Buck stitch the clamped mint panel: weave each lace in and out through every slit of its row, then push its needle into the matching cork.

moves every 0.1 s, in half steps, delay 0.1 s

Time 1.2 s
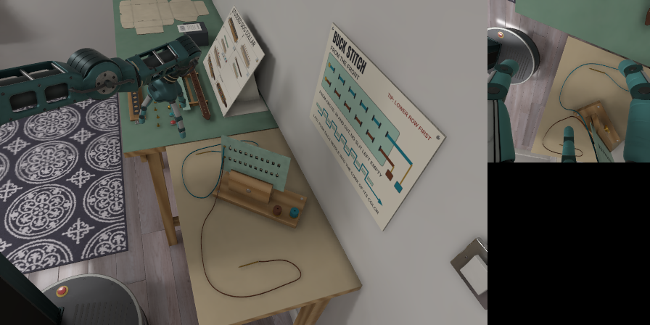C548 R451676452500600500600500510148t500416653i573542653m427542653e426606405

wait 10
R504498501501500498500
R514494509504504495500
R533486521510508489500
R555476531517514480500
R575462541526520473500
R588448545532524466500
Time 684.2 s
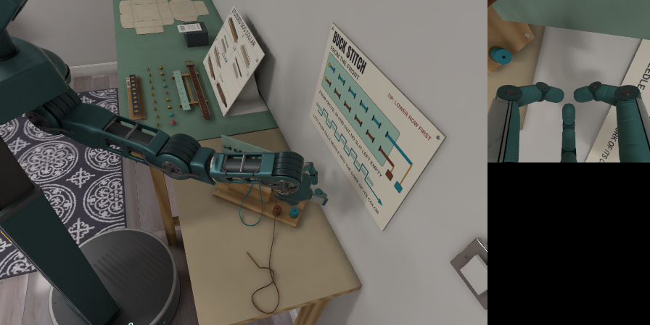C548 R559682390570557543566426491016t500483637i515508637m486508636e470649386

R483528492557530514500
R481526494557528516500
R480524496556528520500
R478522498556526522500
R476518499556522522500
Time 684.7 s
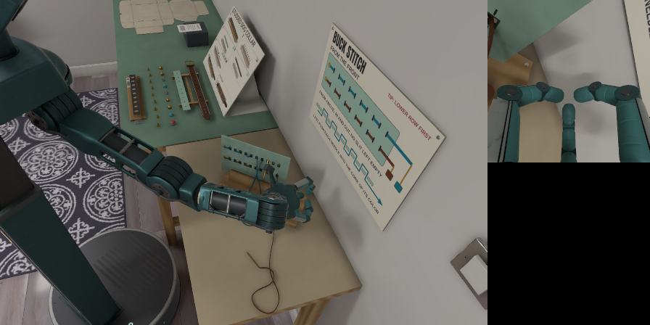C548 R555689388575545548566455440016t500483637i515508637m486508636e465661379

R474516501558520522500
R472514503558518524500
R467510505558514526500
R465506508559510528500
R463502510559506528500
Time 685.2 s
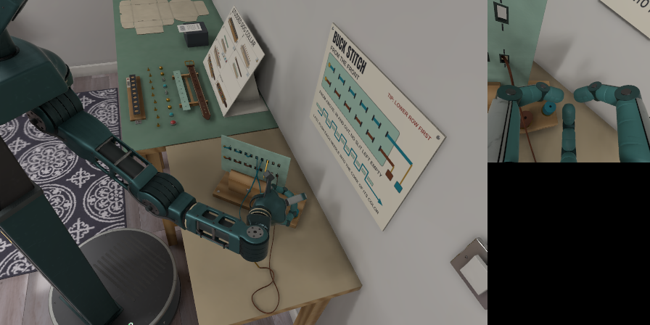C548 R547692389574535557558509419016t500483637i515508637m486508636e458672375

R461498512559502528500
R456492517559496528500
R454488519559490528500
R452482519556486526500
R452478521552482524500
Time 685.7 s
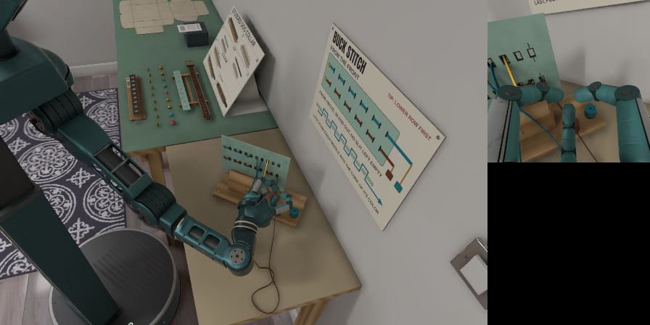C548 R535690393565519574549564441016t500483637i515508637m486508636e452683375

R454478519544480519500
R460480518535480516500
R470484513525484511500
R479488510515488506500
R489494505508494503500
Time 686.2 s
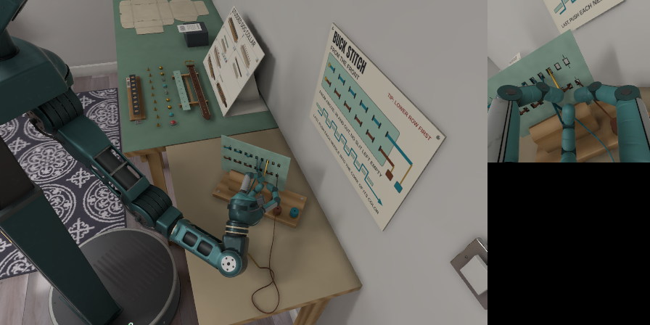C548 R525684397551501586544586473016t500483637i515508637m486508636e448689378

R496498502
hold
hold
R504500498500502504500
R506498499499504512500
R506496499498508520500
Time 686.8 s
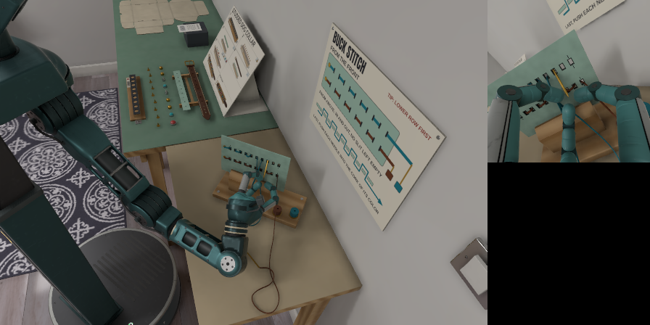C548 R524684398550501587543587475016t500483637i515508637m486508636e448690378

R506494499495510524500
R504494496495512528500
R502492496497512532500
R500492500496514534500
R500492502496516534500
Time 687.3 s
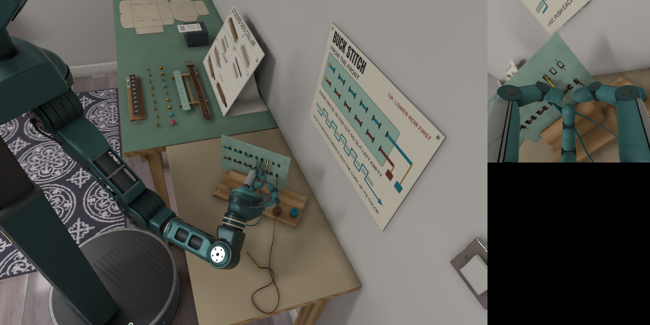C548 R526683397555516582519593469016t500483637i515508637m486508636e442696380

R498492502496516534500
R498490502496516534500
R496490504496518534500
R493488505497518532500
R493488507497520532500
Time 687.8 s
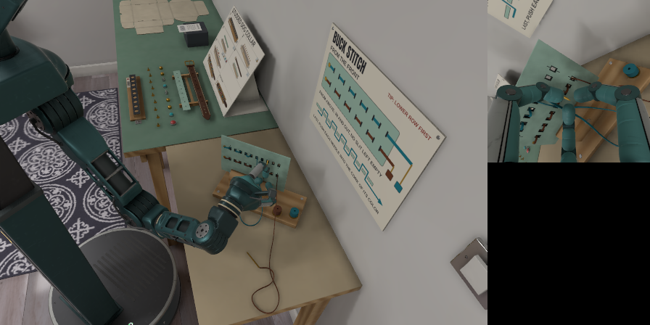C548 R525681397558538572484592465016t500483637i515508637m486508636e438701383

R493490509497520532500
R493490511497520532500
R495490512497518530500
R495490510497516524500
R495494508500514518500
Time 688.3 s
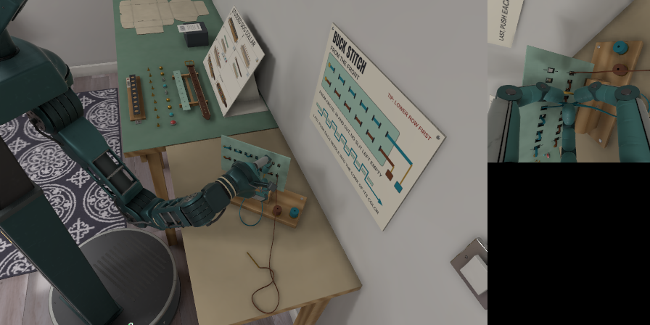C548 R524679399556556560452582468016t500483637i515508637m486508636e439702385

R504496500501510512500
R514500498499504508500
R518508504
R515516514
R504514519
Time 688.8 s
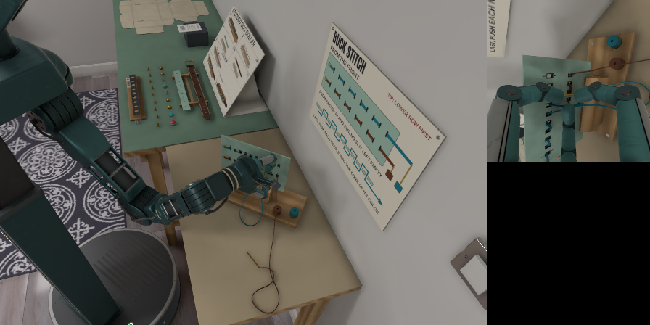C548 R526679400554563556441576472016t500483637i515508637m486508636e441700386

R496510518
R498512516
R507514513
R507510509
hold
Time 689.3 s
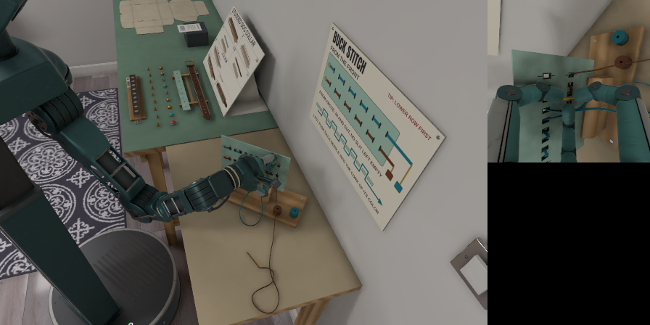C548 R527682404554563556441576472016t500483637i515508637m486508636e440703389

hold
R500498500
hold
hold
hold
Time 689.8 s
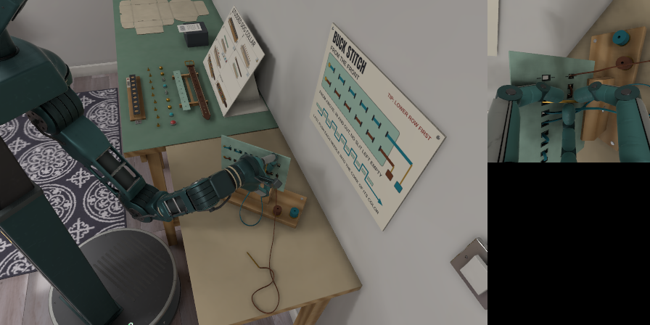C548 R527683405554563556441576472016t500484637i515508637m486508636e440703389

hold
hold
hold
Rt500502500i497498500m502499501
Rt500505500i495497500m504498501
